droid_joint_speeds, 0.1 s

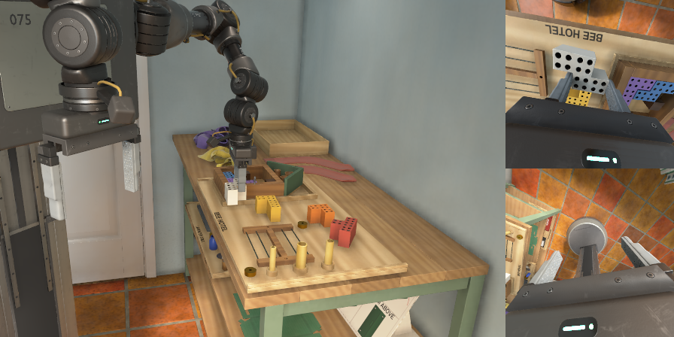R joints 113 18 -98 135 -74 15 -152, 366 -122 347, 0 0 -100, 0 -100 0, 110. L joints 75 106 -123 127 -47 -23 -35, 142 538 111, 0 0 -100, -71 71 0, 58. Torso joints 840. Base. Camera 858 -491 593, -52 79 -33, 83 56 3

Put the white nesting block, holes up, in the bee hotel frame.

[0.00, -0.02, 0.00, -0.01, 0.00, 0.00, 0.01, 0.00, -0.10, 0.47, 0.68, -0.13, -0.44, 0.54, -0.35, 0.56, 0.000, 0.000, 0.000, 0.00]
